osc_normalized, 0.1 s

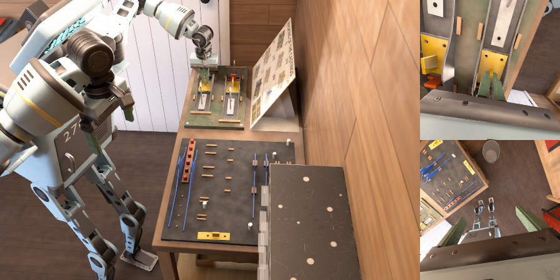R 396 -171 490, 0 0 -100, 0 -100 0, 110. L 194 596 59, 2 -4 -100, -93 -38 0, 5. Base. Camera 932 -653 1124, -36 61 -70, 88 47 -5

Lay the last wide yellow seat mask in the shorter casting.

[0.000, 0.000, 0.000, 0.000, 0.000, 0.000, -1.00, 0.001, -0.004, -0.003, 0.030, 0.010, 0.000, 1.00, 0.000, 0.000, 0.000]
